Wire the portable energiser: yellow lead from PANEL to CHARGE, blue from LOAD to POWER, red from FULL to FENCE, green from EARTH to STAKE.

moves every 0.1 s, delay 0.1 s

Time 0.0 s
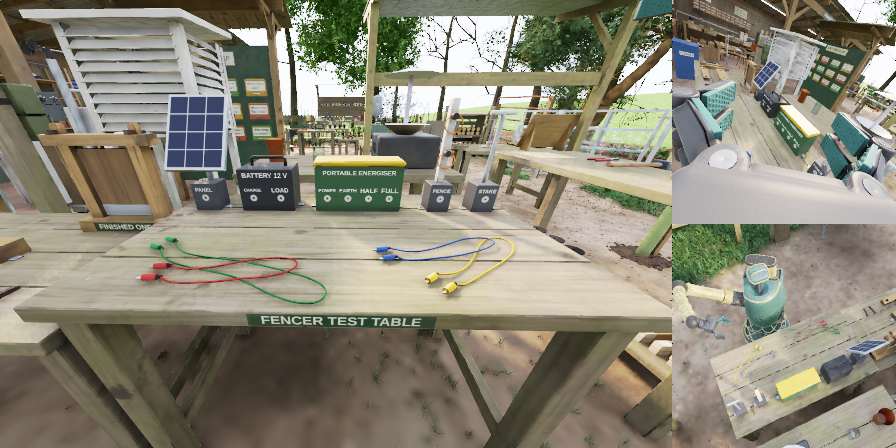C526 R593464342419507558558495582112e649498194 E534526

hold
R499499500
R499496500e500496500
R499492500e500492500
R499488500e500488500
R500485500e500485500
R500482500e500482500
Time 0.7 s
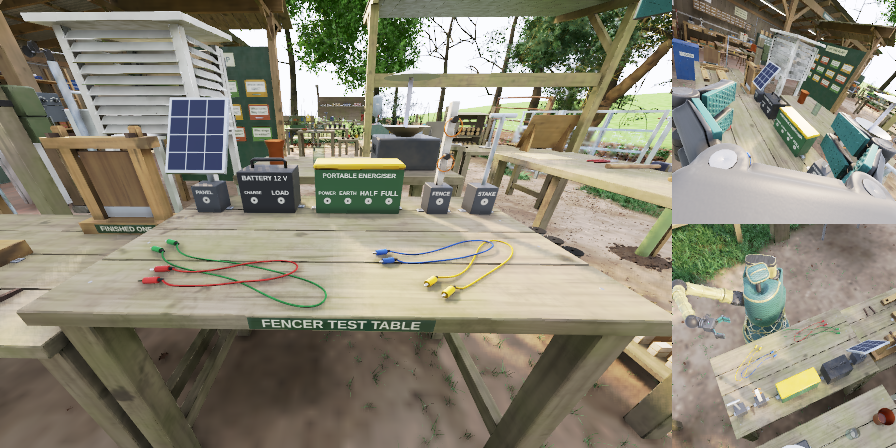C526 R593464342419507558558495582112e649498194 E534526

R499478500e500479500
R499475500e499477501
R499475500e499477501
R500477501e499478500
R500479501e500479500
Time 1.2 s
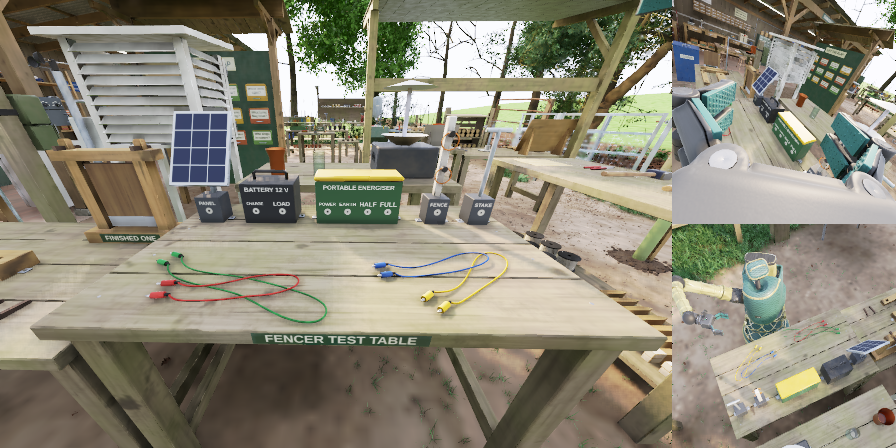C526 R593463342419507558557495582112e649497195 E534526

R500478500e500479500
R499478500e500479500
R499480500e500479500
R499480501e500479500
R500478500e500479500
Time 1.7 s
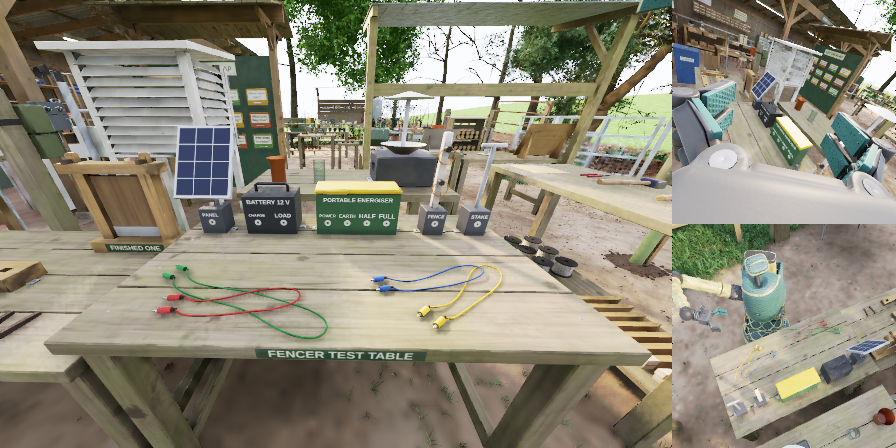C526 R593463342419507558558495582112e649497195 E534526

R499478500e500479500
R499480500e500479500
R499479501e500479500
R500479500e500479500
R499480500e500480500
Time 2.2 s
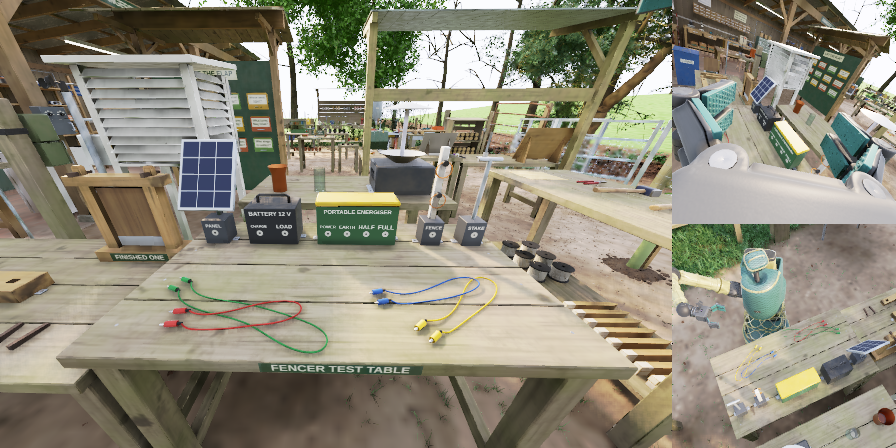C526 R593463342419507558558495582112e649498195 E534526

R499480500e500480500
R500479501e500480500
R500479500e500479500
R499480500e500479500
R499479500e500479500
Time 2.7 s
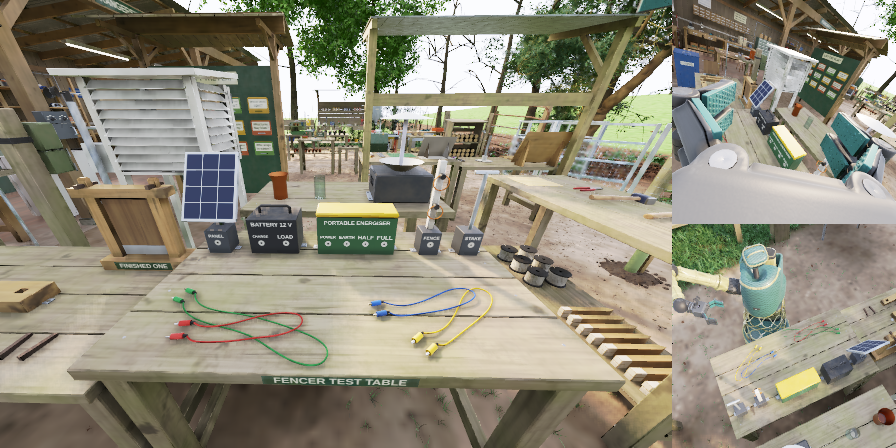C526 R593463342419507558558495582112e649497195 E534526

R499479500e500480500
R499480500e501480500
R499479500e500479500
R500479501e500479500
R500478501e500479500
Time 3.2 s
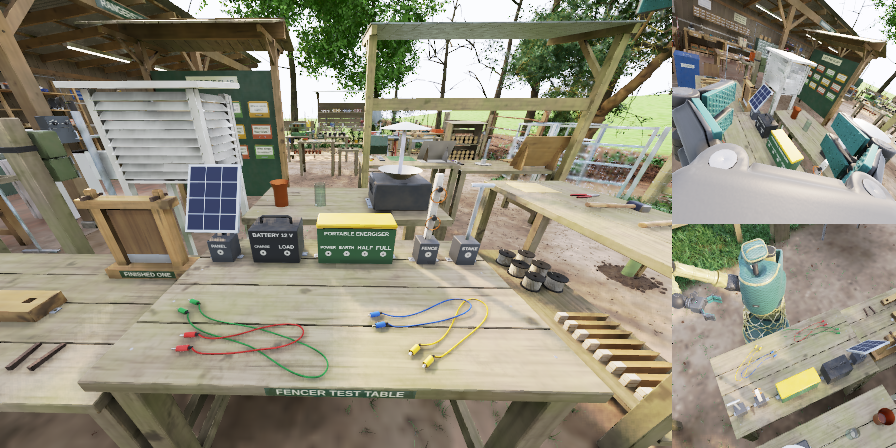C526 R593463342419507558558495582112e649496195 E534526

R499479500e500479500
R499479500e500479500
R499479500e500480500
R499480500e500480500
R499481500e500480500
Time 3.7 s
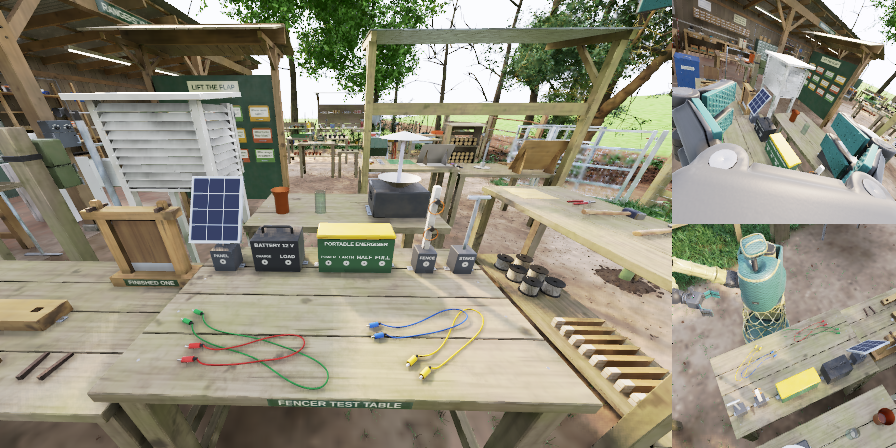C526 R593463342419507558558495582112e649496195 E534526

R500480500e500480500
R500480500e500480500
R499482501e501481500
R499486501e503483499
R499490500e502487499
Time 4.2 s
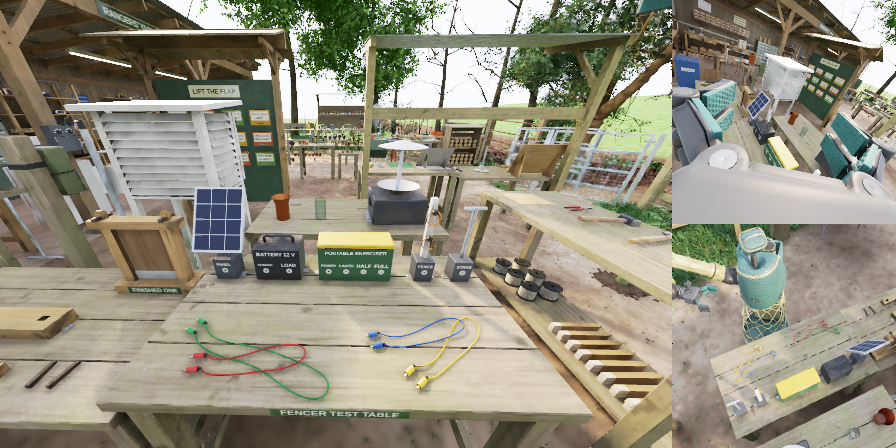C526 R593463342419507558558495582112e649498195 E534526

R500494500e501493499
R500497500
hold
hold
hold
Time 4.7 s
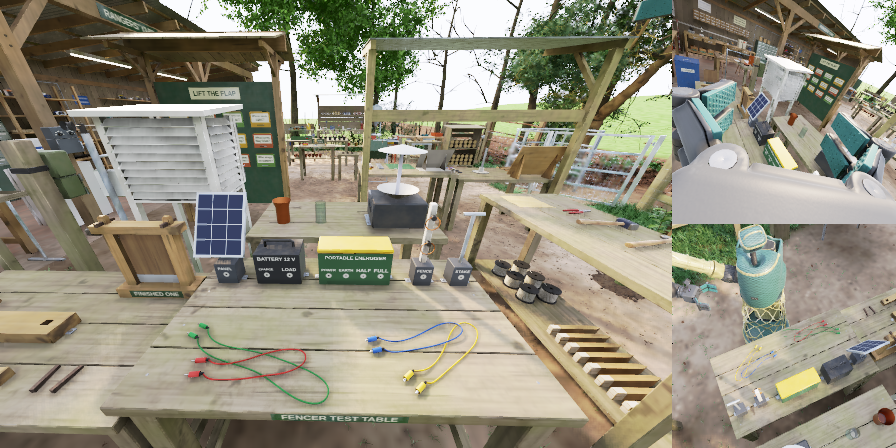C526 R593465342419507558558495582112e650498194 E534526

B500500502
R499499500 B500500510
B500500521
R498500502 B500500532
B500500541
R498500502 B500500550
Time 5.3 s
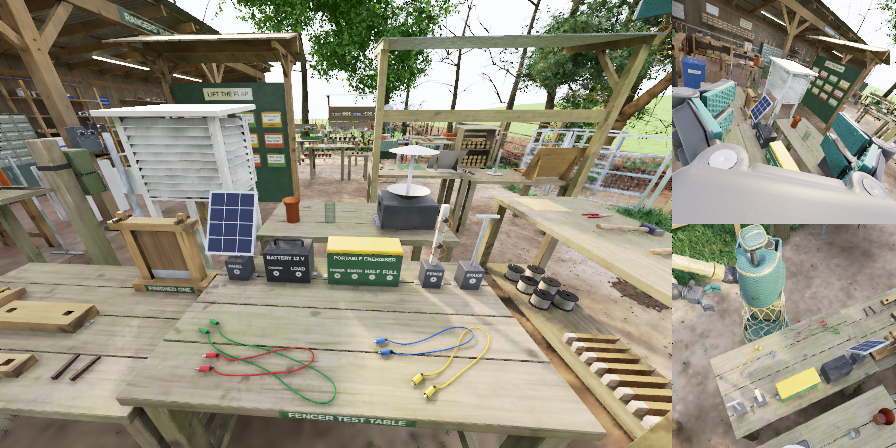C526 R593465342419507558558495582112e649498195 E534526

B500500559
B500500566
R498500502 B500500571
B500500576
R498499500 B500500579
